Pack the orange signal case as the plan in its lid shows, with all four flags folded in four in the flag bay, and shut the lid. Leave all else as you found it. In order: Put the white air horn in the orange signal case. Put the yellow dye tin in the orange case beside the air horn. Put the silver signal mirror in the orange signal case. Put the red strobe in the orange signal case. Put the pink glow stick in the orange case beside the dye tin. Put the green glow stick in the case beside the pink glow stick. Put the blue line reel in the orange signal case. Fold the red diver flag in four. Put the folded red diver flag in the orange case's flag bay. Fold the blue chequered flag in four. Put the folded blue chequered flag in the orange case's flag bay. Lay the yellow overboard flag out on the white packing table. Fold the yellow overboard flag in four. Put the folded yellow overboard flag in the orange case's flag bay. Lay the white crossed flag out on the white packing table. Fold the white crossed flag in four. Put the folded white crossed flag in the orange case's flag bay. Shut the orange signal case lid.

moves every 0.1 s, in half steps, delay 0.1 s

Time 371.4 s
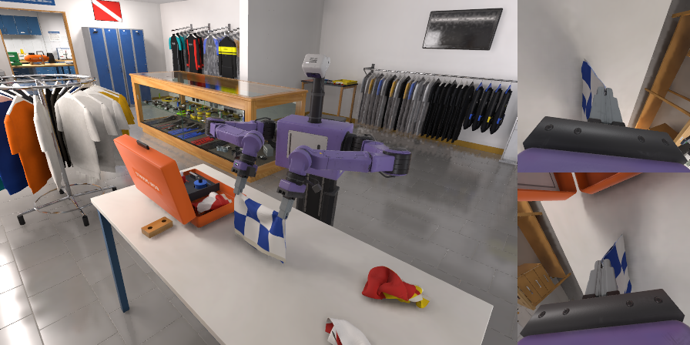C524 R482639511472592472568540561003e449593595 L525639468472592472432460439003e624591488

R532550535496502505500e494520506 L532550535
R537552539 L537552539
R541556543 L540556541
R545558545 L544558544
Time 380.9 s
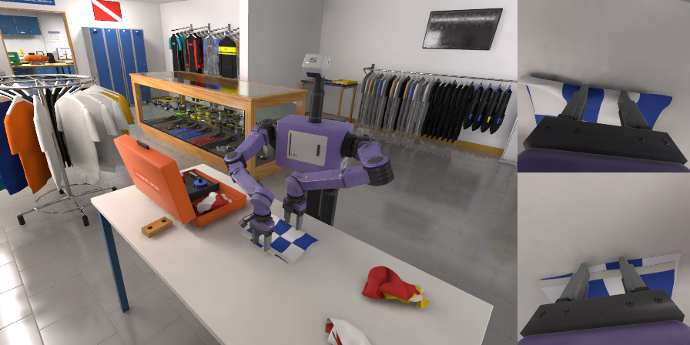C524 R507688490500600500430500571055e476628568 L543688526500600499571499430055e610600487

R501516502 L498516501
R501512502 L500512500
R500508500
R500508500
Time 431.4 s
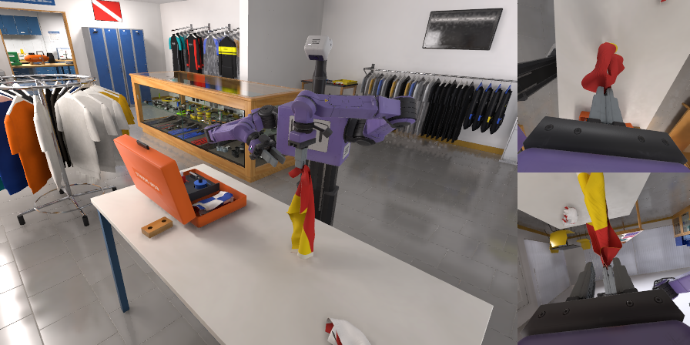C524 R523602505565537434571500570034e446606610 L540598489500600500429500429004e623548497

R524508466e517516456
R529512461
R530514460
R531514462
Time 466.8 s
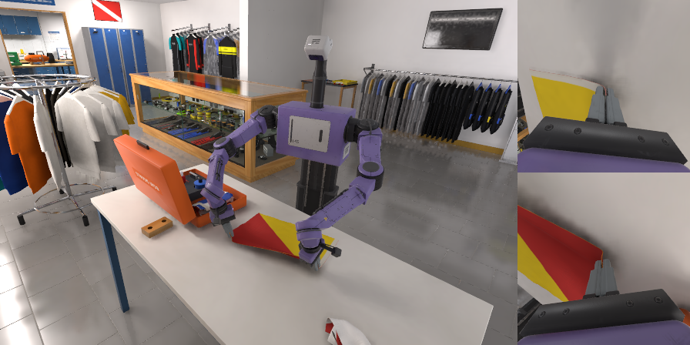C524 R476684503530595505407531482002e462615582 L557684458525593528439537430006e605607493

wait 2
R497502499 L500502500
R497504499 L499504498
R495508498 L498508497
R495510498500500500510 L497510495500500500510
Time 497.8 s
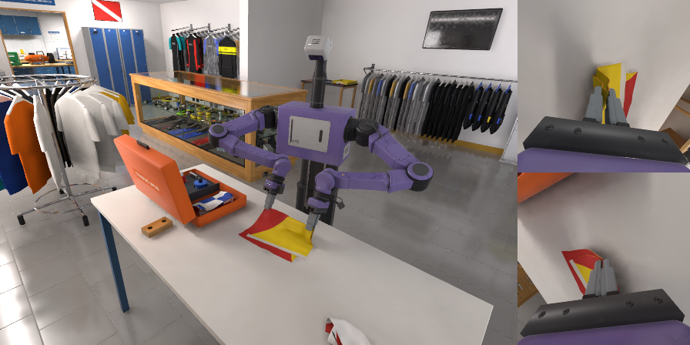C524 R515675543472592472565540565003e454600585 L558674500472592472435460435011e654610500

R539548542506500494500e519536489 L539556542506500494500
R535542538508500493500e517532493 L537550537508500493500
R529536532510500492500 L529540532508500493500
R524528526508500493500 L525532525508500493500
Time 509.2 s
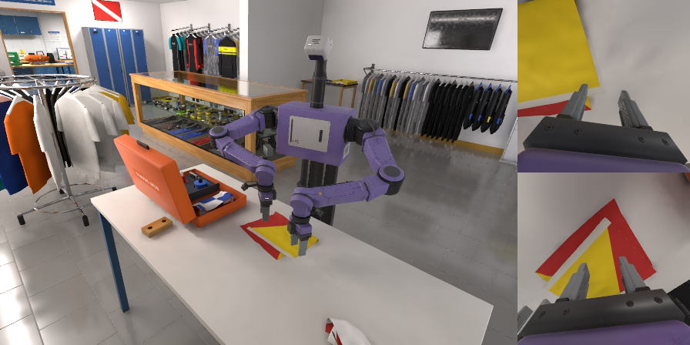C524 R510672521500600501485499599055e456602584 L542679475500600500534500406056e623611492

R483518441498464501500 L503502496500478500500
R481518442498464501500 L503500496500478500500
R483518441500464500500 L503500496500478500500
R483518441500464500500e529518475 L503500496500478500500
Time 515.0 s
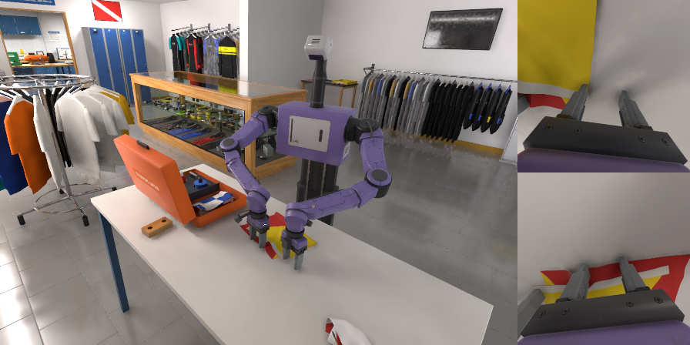C524 R504690499500600500442500581055e470613573 L537690469500600501557501418056e614615494

L513494490
R500504500 L512486498
R500502500 L512476509
R500500500 L517468527500498500500
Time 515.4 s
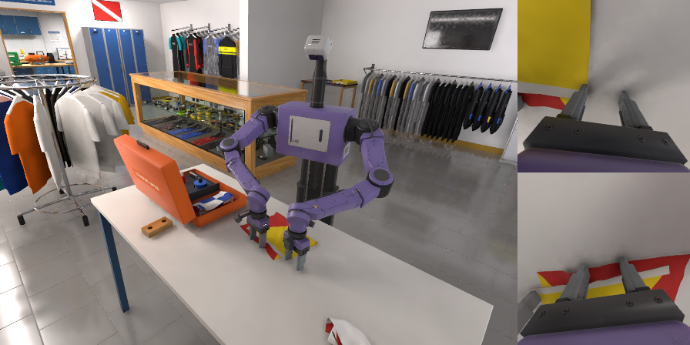C524 R504690499500600500442500581055e470613573 L539689467500600500557500418056e616615494

R502496499 L523464545e544488494
R502490499 L530460561500496500500e553488496
R503486498 L532460574e554488498
R503484498 L530462586e550488500
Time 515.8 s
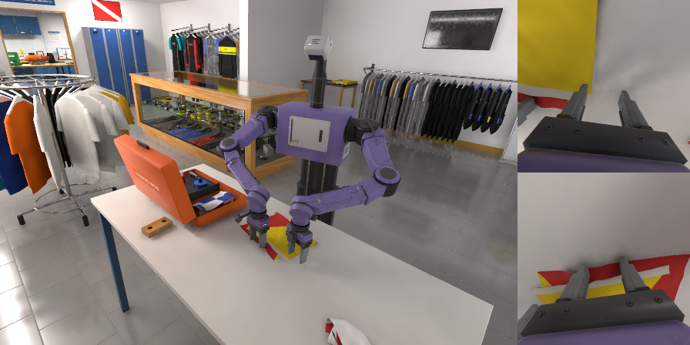C524 R504690499500600500442500581055e470613572 L542684472500600500558500418056e622613493

R503488498 L523470599502498499500e539492501
R503492496 L516480610502498499500
R503494496 L509492619
R503498496 L503498624e504506503
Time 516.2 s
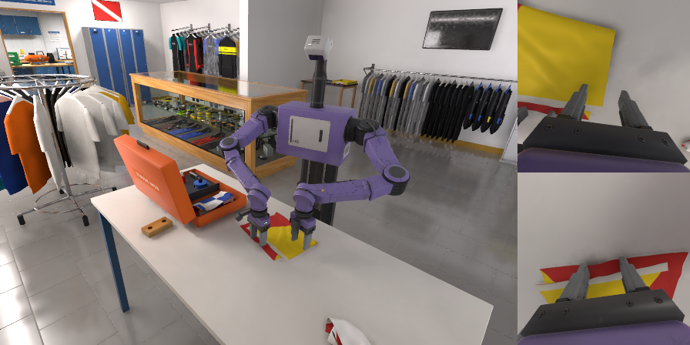C524 R504688498500600500442500581055e470612572 L546679486500600500559500419056e629611493

R504498495 L499502626e495510503
R505500497500498500500 L499502629e484516504
R504500495 L499504629e477516504
L498504620e472516504
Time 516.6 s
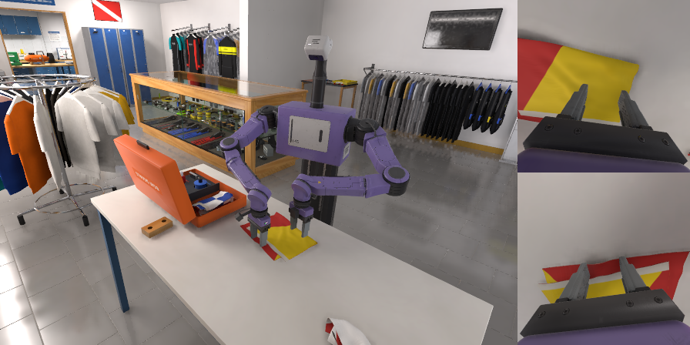C524 R505687497500600500442500581055e470612571 L547679505500600500559500419056e629612493

R503500496 L499504606e472516504
L497502582e474512503
L498500558500500500500e480508502
L499500535e488506502
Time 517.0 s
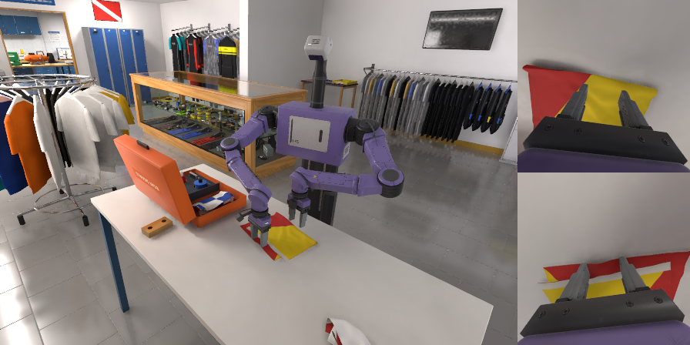C524 R505687497500600500441500581055e471612571 L547679523500600500559500419056e625614494

hold
hold
hold
hold
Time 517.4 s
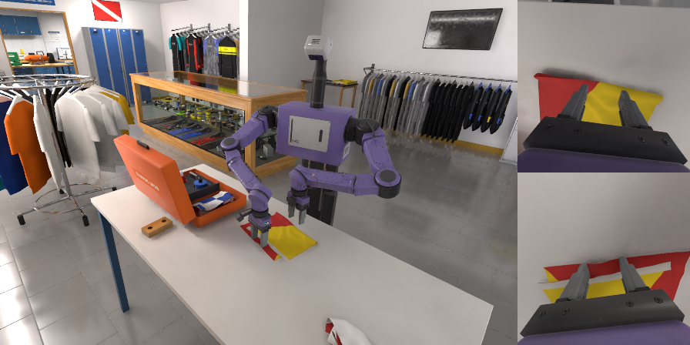C524 R505687497500600500441500581055e471612571 L547679527500600500559500419056e623615494

L500504500
R503500501 L500510500
R504500503 L500522500
R506502503 L497532499
R505504504 L497538499
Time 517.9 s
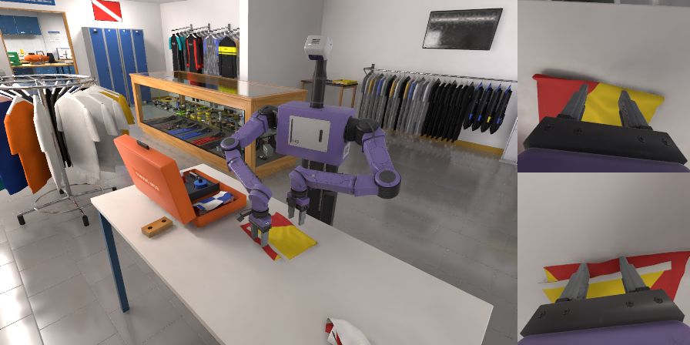C524 R506687497500600500441500581055e471612571 L547681527500600500559500419056e623616494

R505506504e502510503 L497540499
R504510503 L497538499
R504512503 L497532499
R501514502 L500526500e502516508
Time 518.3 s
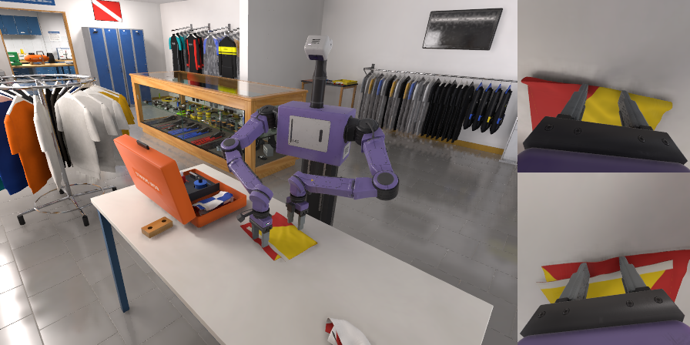C524 R506688497500600500441500581055e471613571 L546687527500600500559500419056e623618495

R501514502 L500518500e502514508
R500512500 L500512500
R500508500 L500508500
hold
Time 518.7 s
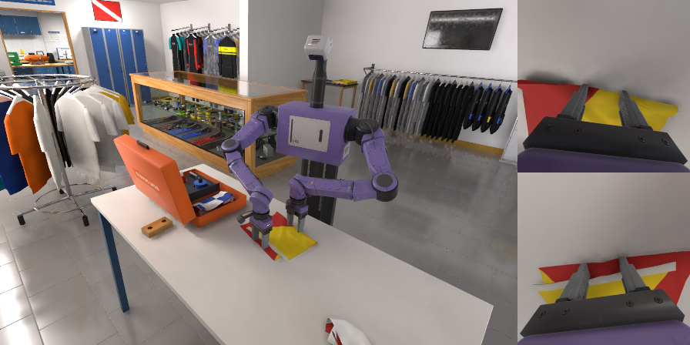C524 R506690498500600500441500581055e472614571 L546690527500600500559500419056e623620496

hold
hold
R500506500500500500490 L500506500502500499490
R500506500500500500490 L500506500502500499490
R500506500500500500496 L500506500500500500490
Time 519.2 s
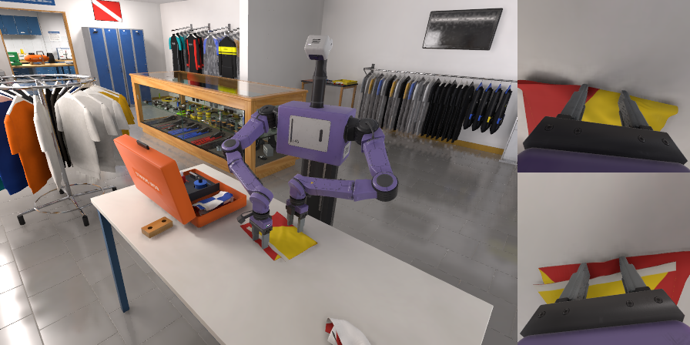C524 R506690498500600500441500581046e472614571 L546690527500600500559500419053e623620496

hold
hold
hold
R500506500500500500490 L502506499502500499490
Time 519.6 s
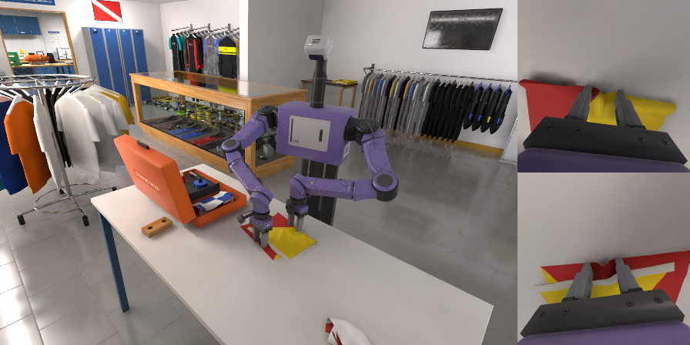C524 R506690498500600500441500581043e472614571 L546690527499600499559500419043e623620496

R500506500500500500490 L502506499502500499490
R500506500500500500497 L502506499501500497496
hold
hold
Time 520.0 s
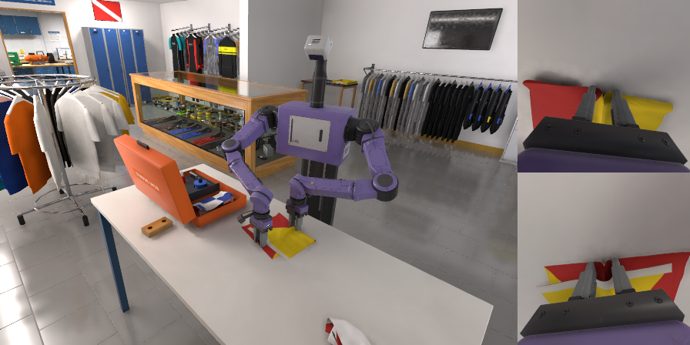C524 R506690498500600500441500581030e472614571 L546690527499600500559500419030e623620496

hold
hold
R500506500502500499490 L502506499500500500490
R500506500502500499490 L502506499500500500490
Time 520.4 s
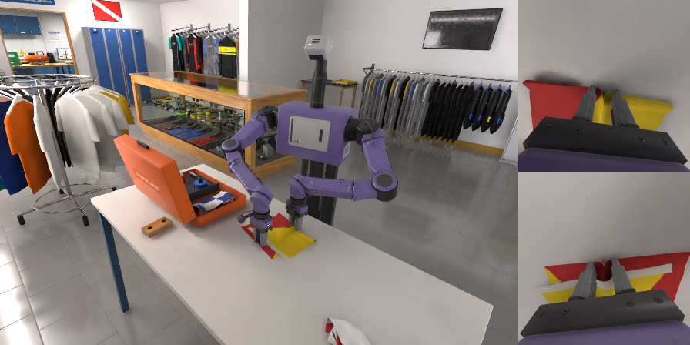C524 R506690498500600500441500581021e472614571 L546690527500600500559500419021e623620496

R500506500502500499496 L502506499502500499496
hold
hold
hold
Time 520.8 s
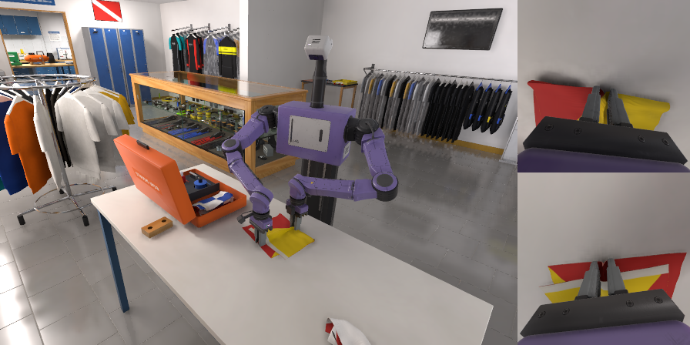C524 R506690498500600500441500581017e472614571 L546690527500600500559500419017e623620496

R500506500500500500491 L500506500500500500491
R500504500500500500491 L500504500500500500491
R500502500500500500495
L502502499500500500495
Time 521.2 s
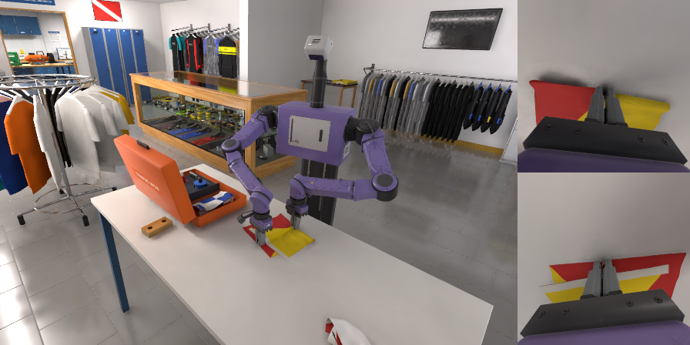C524 R506690498500600500441500581003e472614571 L546690527499600500559500419008e623620496

R500500500 L502500499
hold
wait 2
R500494500 L500494500
R500484500 L500484500
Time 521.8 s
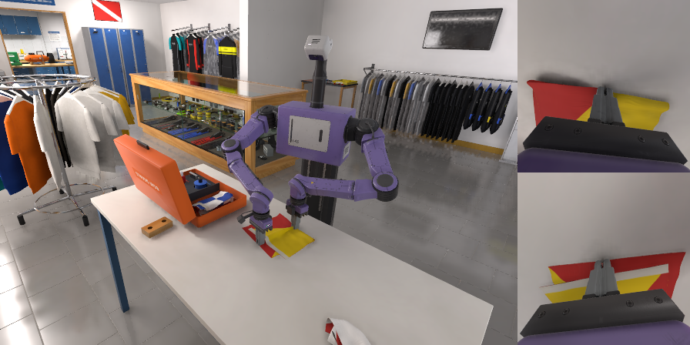C524 R506690498500600500441500581003e472614571 L546690527499600500559500419003e623620496

R500468500 L500468500
R500452500e487482501 L500452500e499480489
R500436500e484474500 L500436500e498474488
R500424500e482468501 L500424500e496468484
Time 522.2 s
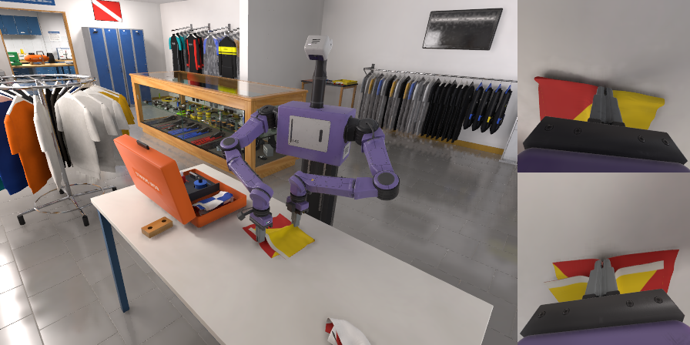C524 R506685498500600500441500581003e471612571 L546685527499600500559500419003e623618495

R500416500e483462498 L500416500e495460482
R500412500e483460498 L498414501e492456482
R500410500500498500500e485458497 L498412501501498497500e489452481
R502410499502496499500e488456495 L497412502501496497500e486450483
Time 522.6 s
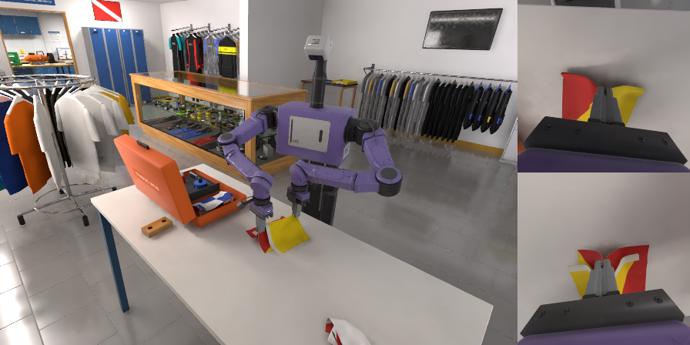C524 R506672498500600500441500581003e468607571 L546672527499600500559500419003e623612493

R501410497500492500500e492456493 L493410504501494497500e483446482
R502410495502490499500e495456491 L492410507500490500500e481446486
R501410493500490500500e497456490 L490410508500490500500e479444487
R502408492500488500500e498454492 L489408509500488500500
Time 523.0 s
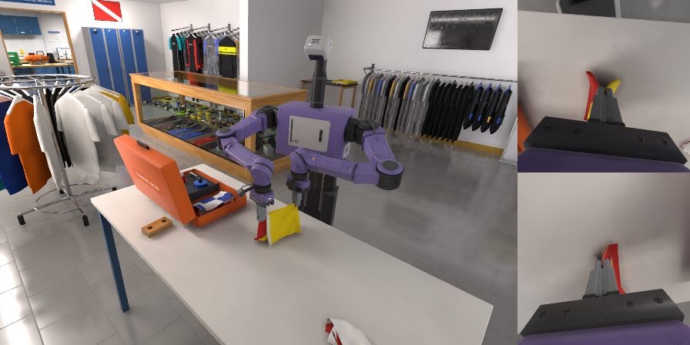C524 R507658497500600500438500578003e466600571 L545658527500600500562500422003e621604490

R502408492500488500500e501456490 L487408510500488500500
R503410494500488500500 L487410510500488500500
R503416494500488500500 L489416509500488500500
R502426495500490500500 L490426508500490500500
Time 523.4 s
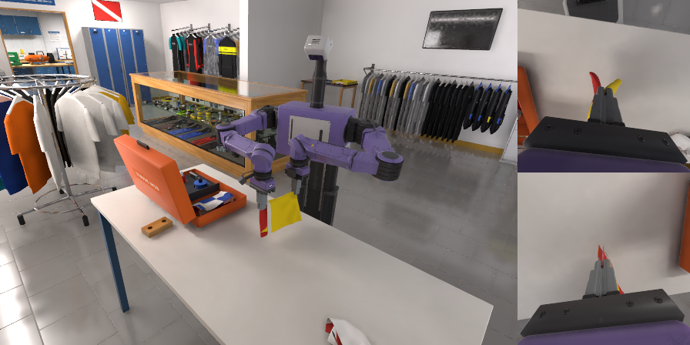C524 R507644496500600500433500574003e466593570 L543644529500600500567500426003e617595488

R502442495500492500500 L494442506502492499500e486456499
R503458496500494500500 L495458503e490470499
R501476497 L497476502500496500500e494488501
L497488499500498500500
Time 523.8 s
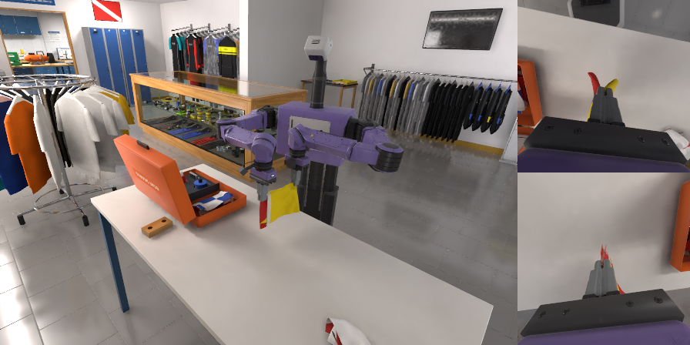C524 R507635495500600499430500571003e466587569 L542635529500600500570500428003e615587488

hold
L500500500
hold
hold
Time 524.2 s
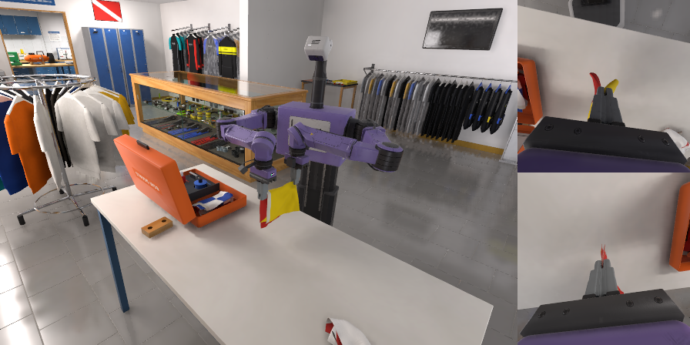C524 R507634495500600500430500571003e466587568 L542634529500600500570500429003e615586488

hold
hold
hold
hold
